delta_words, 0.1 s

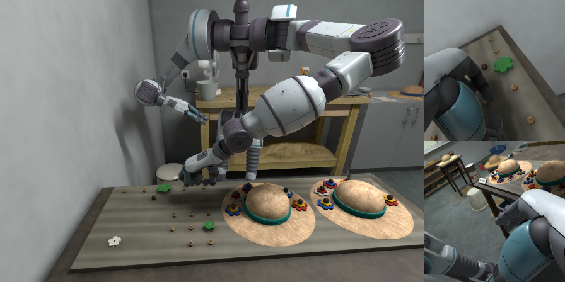R -85 339 1052, 58 62 53, 65 5 -76, 119, tips 21 -14 152, 30 130 154, 6 130 155. L -51 474 656, -3 99 13, 100 2 8, 13, tips 24 -34 133, 26 -81 135, 9 -55 93. Base. Camera 541, 0 41 91, 100 1 0

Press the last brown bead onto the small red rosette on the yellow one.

R right 0 tipaway 0t500500500 L left 58 near 11 cw 5 tipleft 1 open 1t500500500i501499500m500500500 B500500500
